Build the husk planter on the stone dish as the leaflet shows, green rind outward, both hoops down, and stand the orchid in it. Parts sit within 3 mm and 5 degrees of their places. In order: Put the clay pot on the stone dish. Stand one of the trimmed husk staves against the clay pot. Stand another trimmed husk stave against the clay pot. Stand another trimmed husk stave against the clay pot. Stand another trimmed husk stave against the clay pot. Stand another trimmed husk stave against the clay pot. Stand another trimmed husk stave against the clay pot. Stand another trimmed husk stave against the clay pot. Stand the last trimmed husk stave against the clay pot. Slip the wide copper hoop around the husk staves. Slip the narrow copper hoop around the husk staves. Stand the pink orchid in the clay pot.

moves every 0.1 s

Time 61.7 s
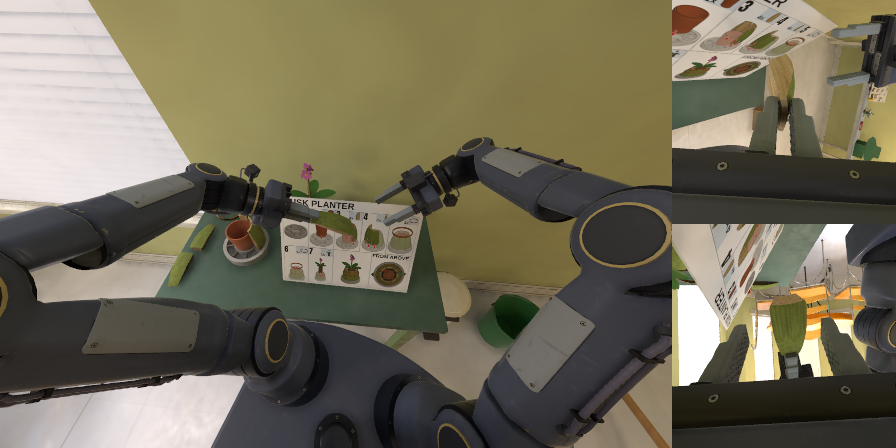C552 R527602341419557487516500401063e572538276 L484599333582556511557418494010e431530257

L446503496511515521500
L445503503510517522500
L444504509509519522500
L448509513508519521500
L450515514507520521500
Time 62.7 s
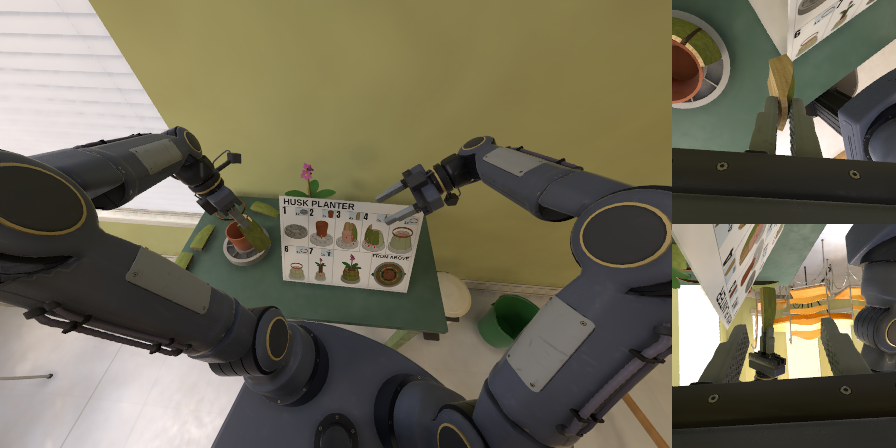C552 R527601341419557487516500401063e573538276 L436619342526596490567475430010e432529277

L475541508500517513500
L481537508499512509500
L486533508499508506500
L491526507
L494520505
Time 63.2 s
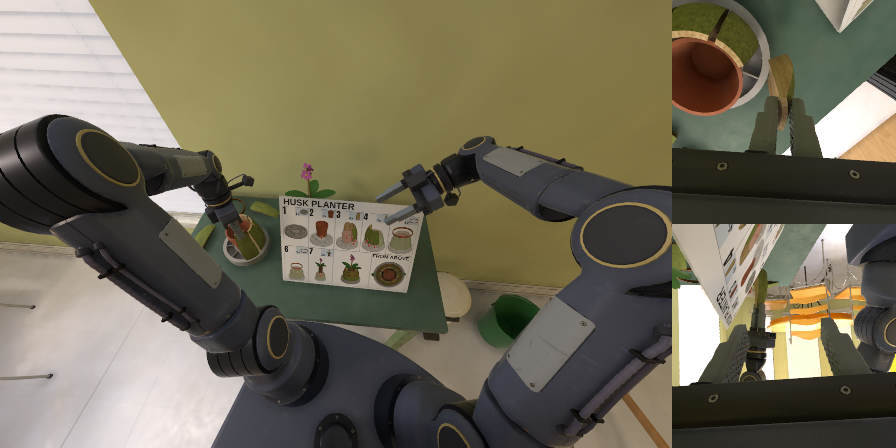C552 R527602341419557487516500401063e572538275 L426637346510598485555483419010e433532293

L497513503
L499508502
hold
hold
hold
L500499500
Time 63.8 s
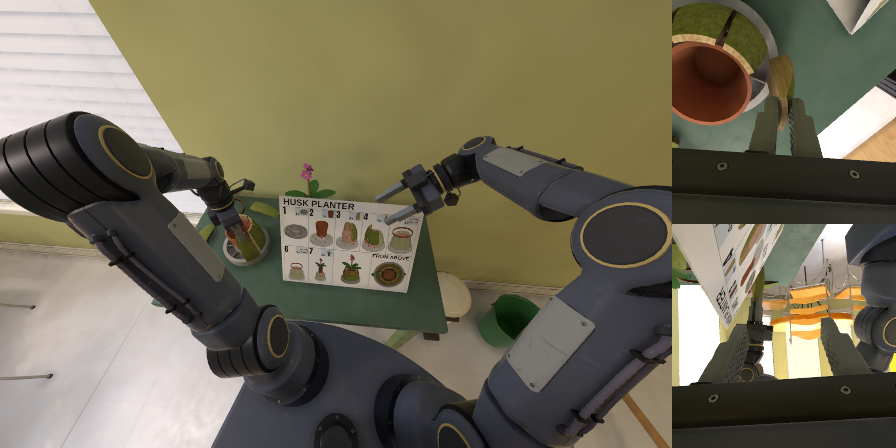C552 R527601341419557487516500401063e572538276 L425641348509599486556483419010e432533297

L500500501
L499501503
L498501503501500501500
L497500504
L498500504
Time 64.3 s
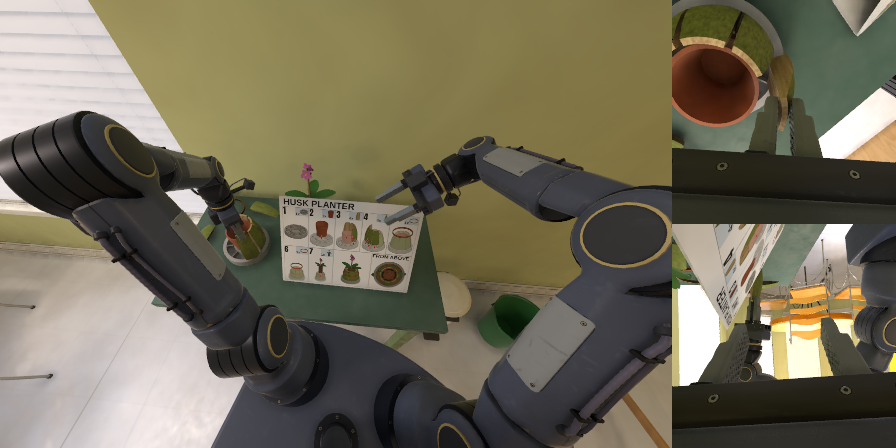C552 R527601341419557487516500401063e573538276 L424642350509599487556484418010e432534298

L498501504501500500500
L498501504
L497501503
L498503502
L499504501
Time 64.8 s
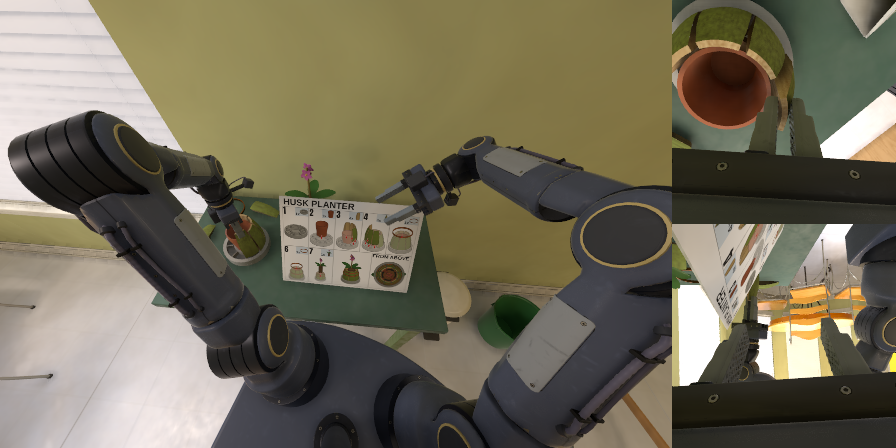C552 R527601341419557487516500401063e573538276 L423643352509599487556485418010e432535301

L500505501
L500505500
L501505499
L501505498
L501505498
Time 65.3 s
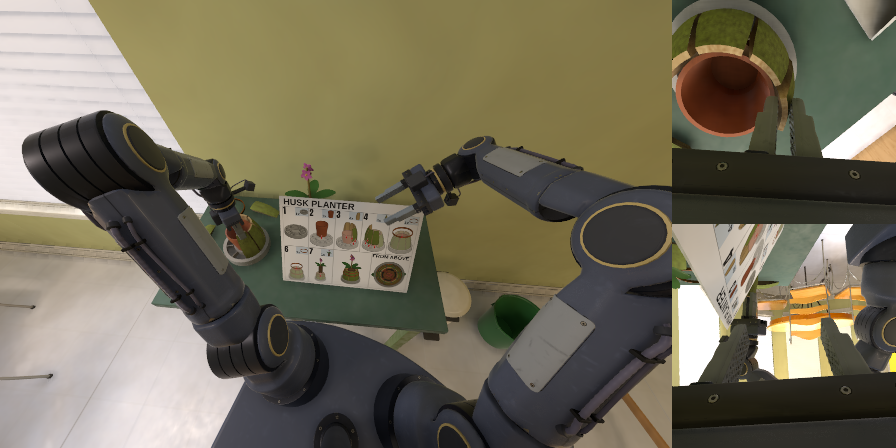C552 R527601341419557487516500401063e573538275 L423646352509599487556485418010e432536303

L500505498
L500504498
L501504499
L501503499
hold
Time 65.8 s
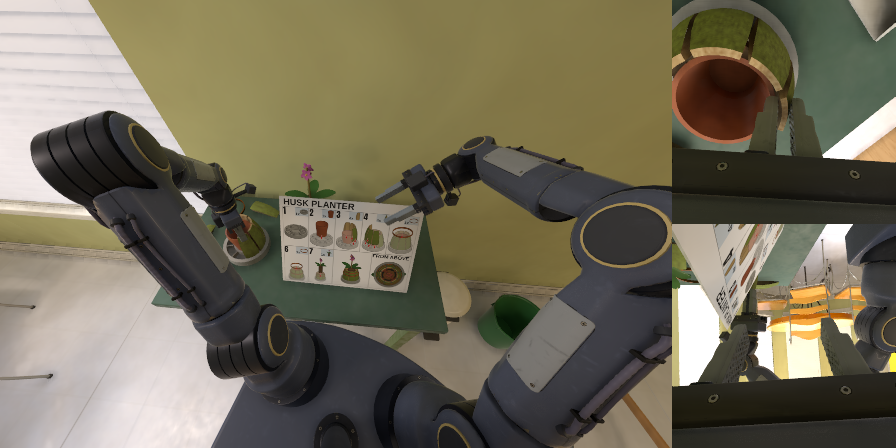C552 R527601341419557487516500401063e572538276 L423649352509599487556485418010e432537305

L501499499
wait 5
L500499499500500500513
hold
hold
L501499498
L501498498
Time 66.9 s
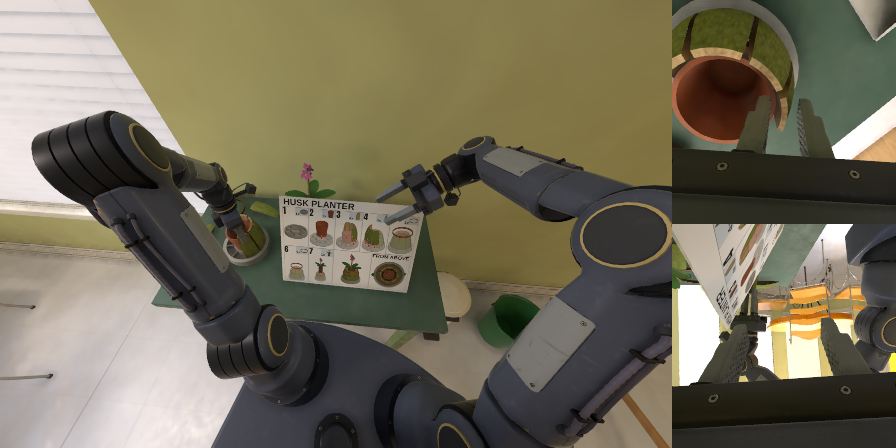C552 R527601341419557487516500401063e573538275 L423649352509599487556485418023e432537305

L501495499
L500491499
L501484499
L503477500
L507469503501499501500
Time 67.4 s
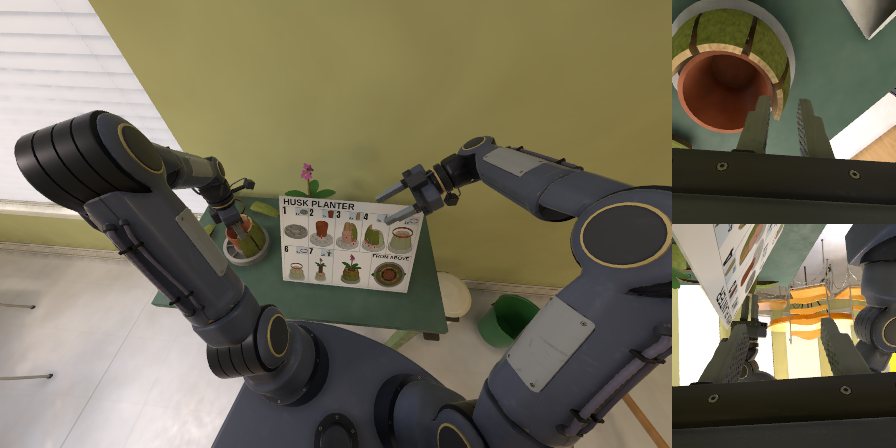C552 R527601341419557487516500401063e573538275 L423643352509599487556485418023e432535301

L513464506501497502540
L520460509501494502500
L526459513501492502500
L530459515501491503500
L533457516501491503500
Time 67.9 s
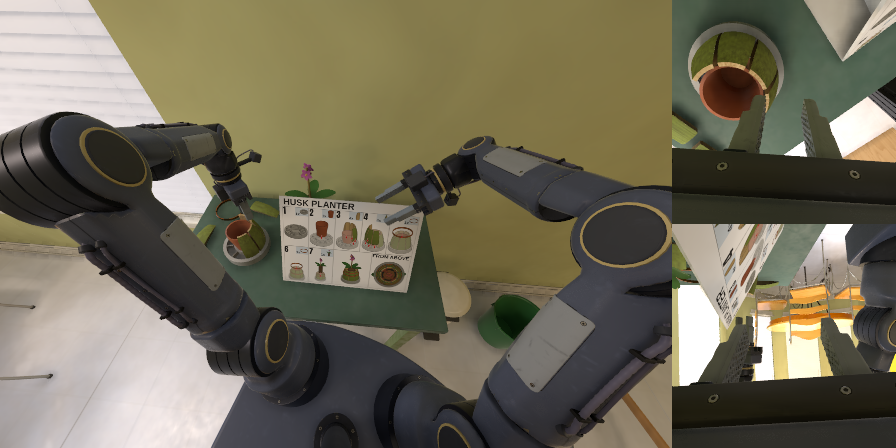C552 R527601341419557487516500401063e573538276 L434623359506599490565489425038e434531293

L532458516501491503500
L533459516502491503500
L535464516502491503500
L538469515502491503500
L544478514501491503500
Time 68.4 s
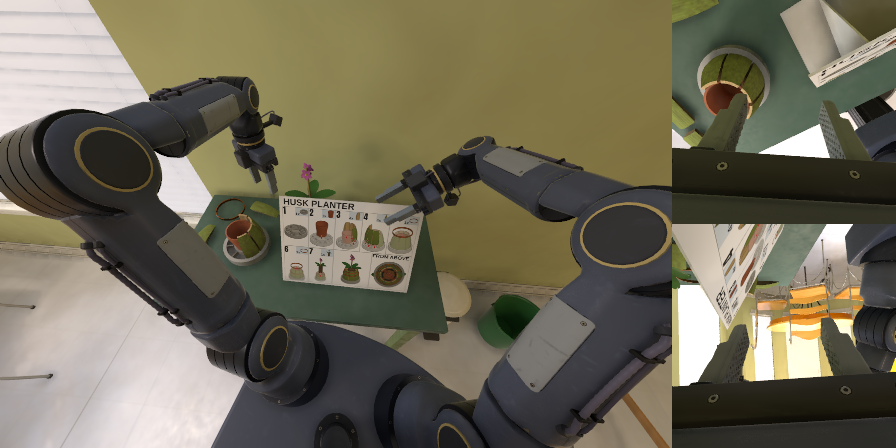C552 R527601341419557487516500401063e572538276 L452603367501600494577495436063e438531295

L548488513501491503500
L551495513502491503500
L552500513503490502500
L551505514503490502500
L548511516502491502500
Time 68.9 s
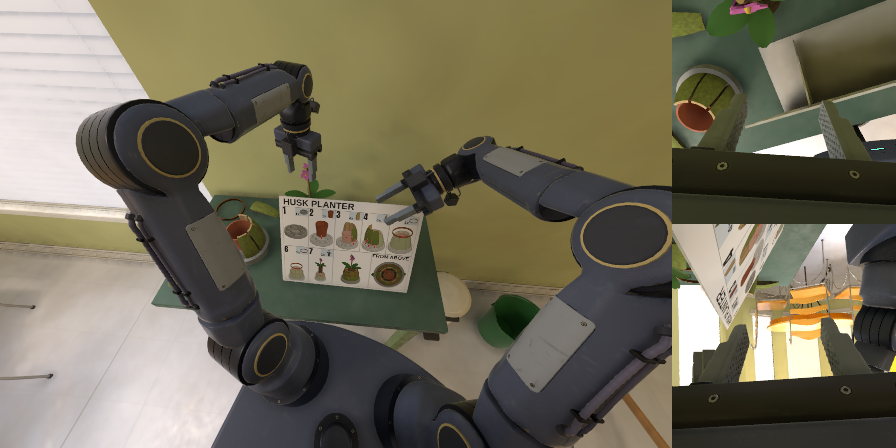C552 R527601341419557487516500401063e572538275 L477601375497600497587501450063e448533305

L542520519502491502500
L537528521503491502500
L532534523503491503500
L530538524503491503500
L529539524503491502500
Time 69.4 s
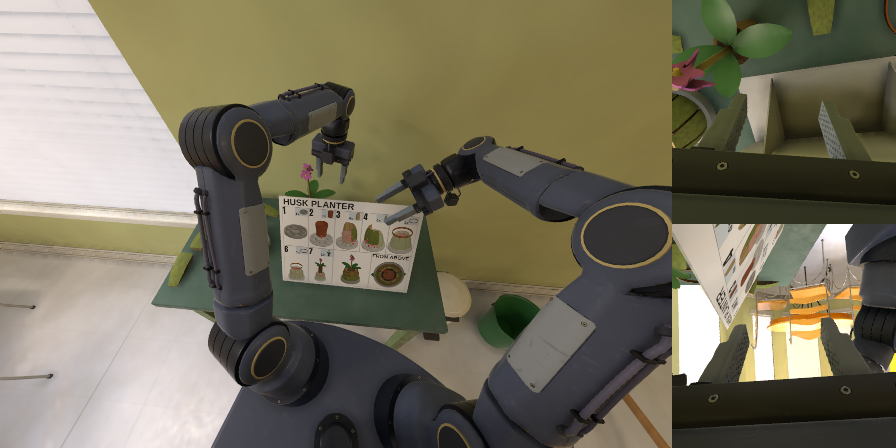C552 R527601341419557487516500401063e572538275 L496616386492600500593508465063e463541319

L529539524504491501500
L529538524504491501500
L528539524503491502500
L527540523503491502500
L523541521503492501500
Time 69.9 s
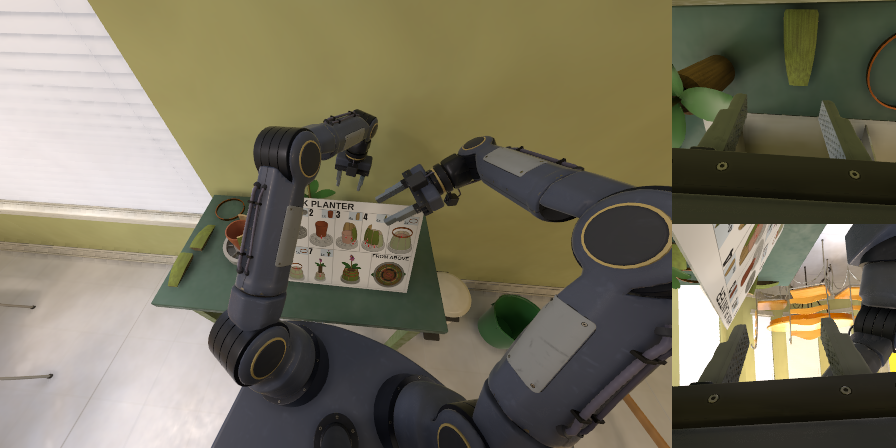C552 R527601340419557487516500401063e572538275 L511637399488599503597512482063e480556332

L516542517503494501500
L507541512502496501500
L501537506
L498530503
L497521501
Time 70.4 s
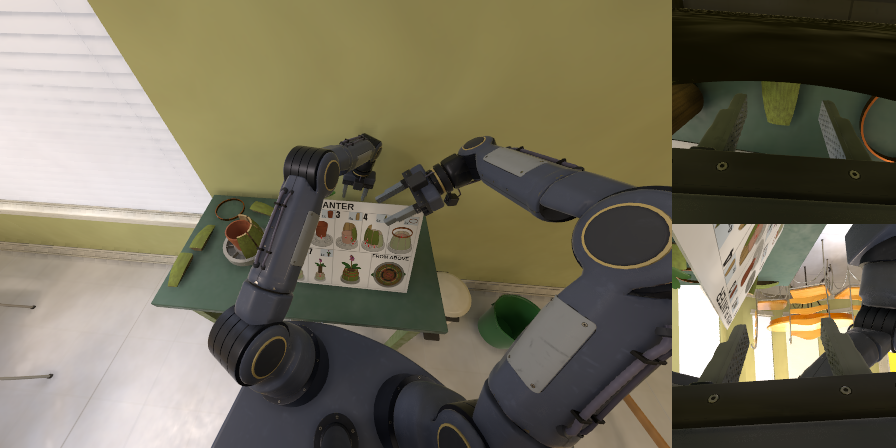C552 R527601340419557487516500401063e572538275 L516657404486599505598514488063e487569339

L497513500
L498505499
hold
hold
hold
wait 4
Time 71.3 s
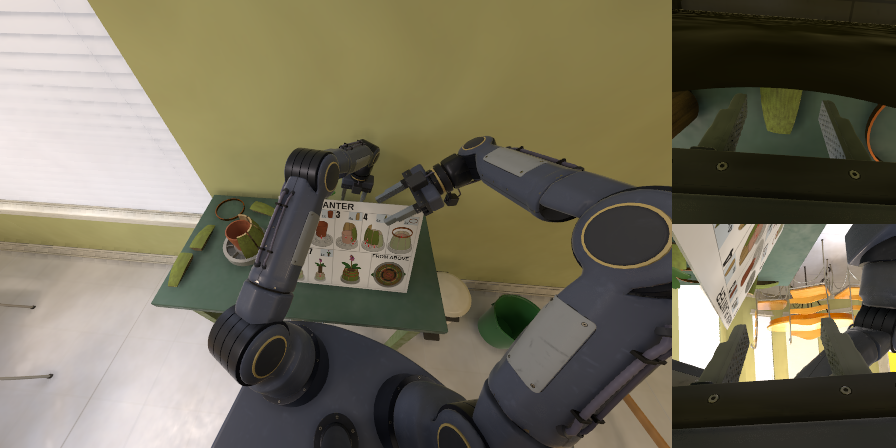C552 R527601340419557487516500401063e572538275 L515660405486599505598514488063e487570339

L499502499
L498505500
L496511500
L496517501501500500500
L495522501
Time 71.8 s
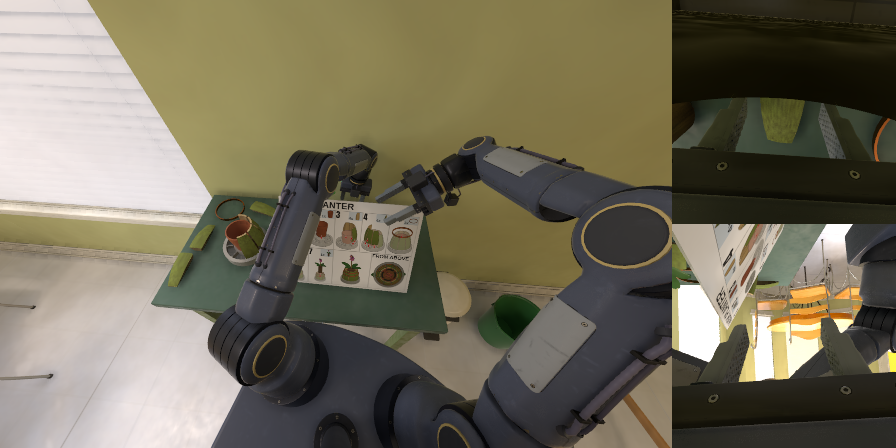C552 R527601340419557487516500401063e572538275 L514666405486599505598514488063e487572340

L495524501
L495521501
L497517500
L498511500
L499507499
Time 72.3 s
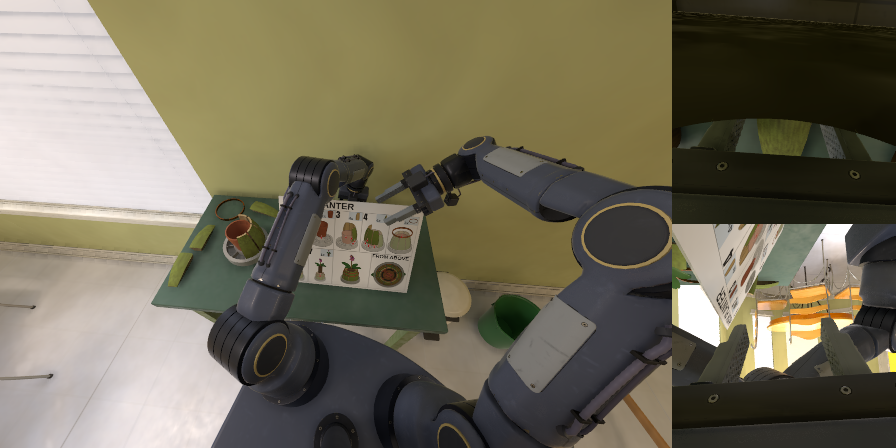C552 R527601340419557487516500401063e572538275 L512675406486599506598514488063e487578343

L499503499
hold
hold
L500499499500500499478
hold
hold
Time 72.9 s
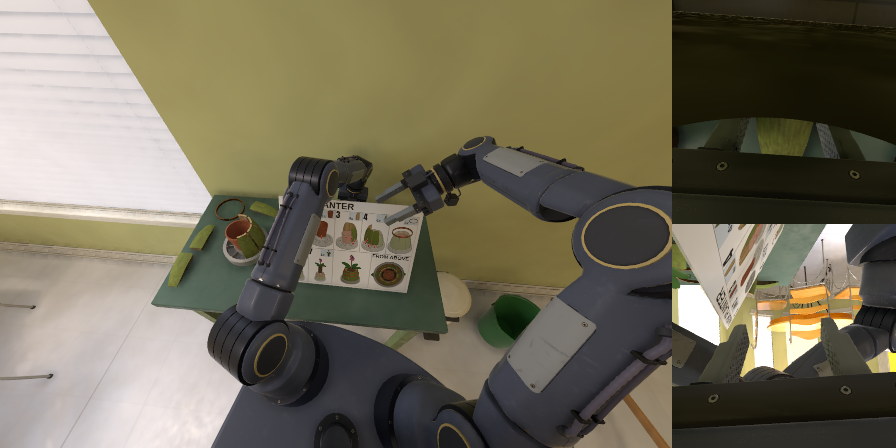C552 R527601340419557487516500401063e572538275 L512676406487599505598513488050e487578343

hold
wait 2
L500497499
L500494499500500500490
L501489498
L502482498
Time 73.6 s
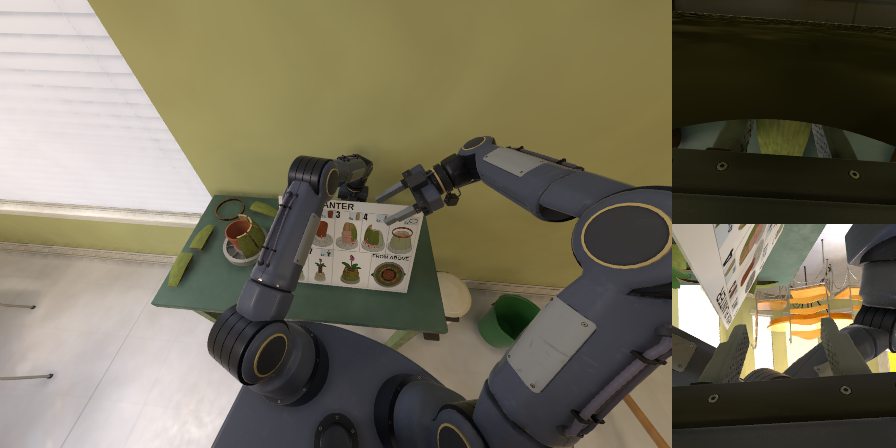C552 R527601340419557487516500401063e572538275 L512674406487599505598513488048e486577342

L503474498
L504466498
L505461496
L506456496
L505460496
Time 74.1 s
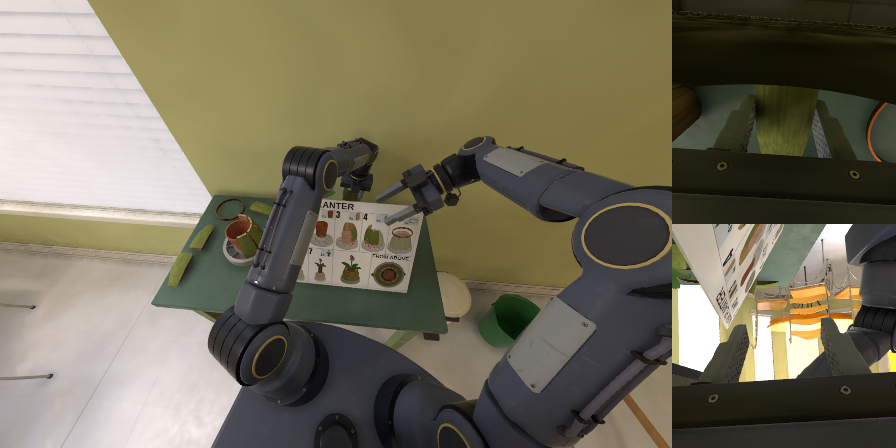C552 R527601340419557487516500401063e572538275 L514657405487599506598513488048e486568338

L505463497
L504472498
L503481498
L501489498
hold
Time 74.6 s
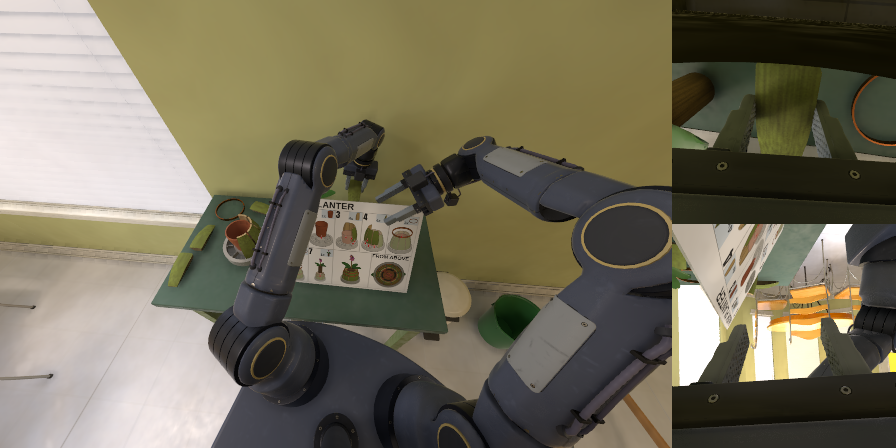C552 R527601340419557487516500401063e572538275 L516644404487599505598513488048e485564336

hold
hold
hold
L499495498
L499488496
L498477493
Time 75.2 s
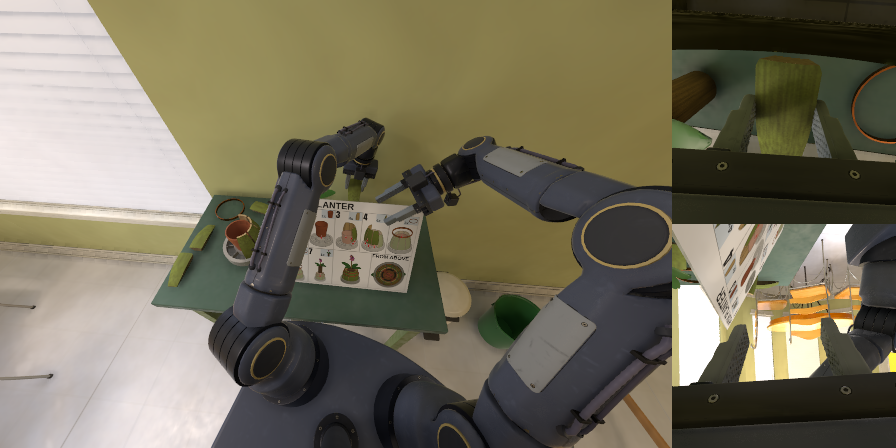C552 R527601340419557487516500401063e572538275 L516642404487599505598513488048e485562335

L497468490
L496459487
L495453486
L494449485
L494449485
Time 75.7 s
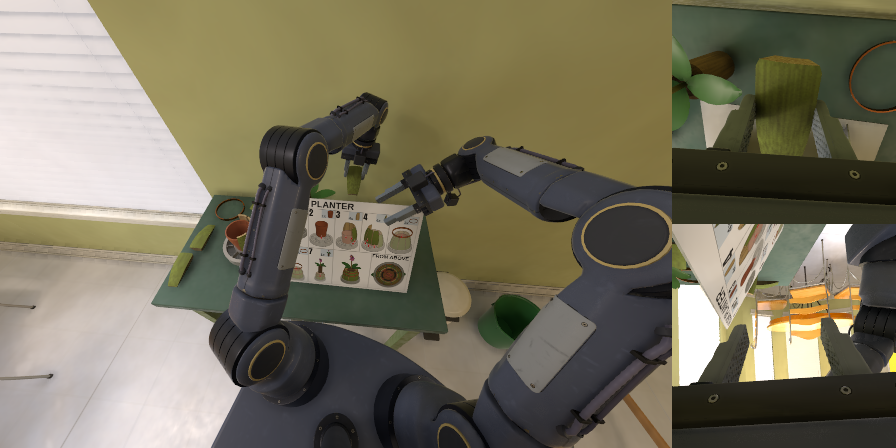C552 R527601340419557487516500401063e572538275 L514621398487599506598513488048e481552328

L494450484
L494450483
L493455479
L491463475
L487474467
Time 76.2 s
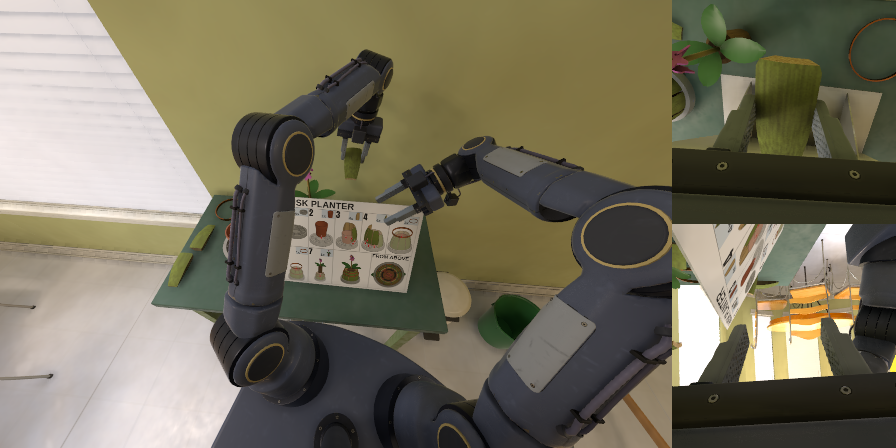C552 R527601340419557487516500401063e572538275 L510598388487599506598513488048e475542319

L486485461
L486493460
L487497465
L490499474
L494500484
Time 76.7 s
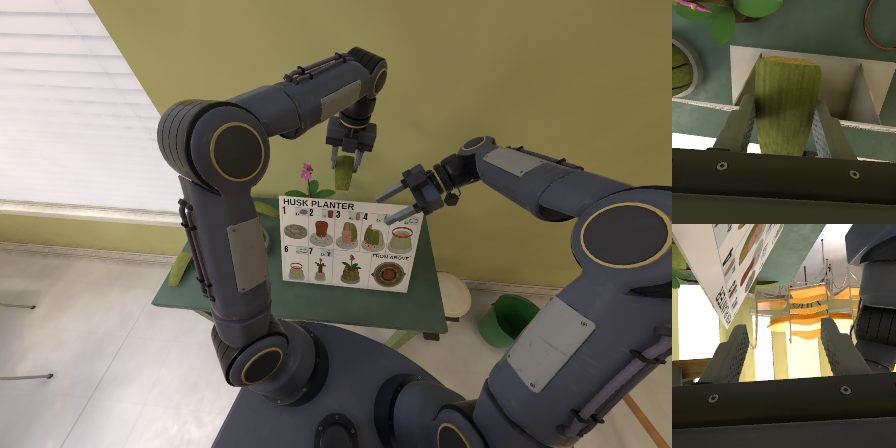C552 R527601341419557487516500401063e572538276 L504594371487599506598513488048e464532305

L498500492
hold
hold
hold
hold
B498506500
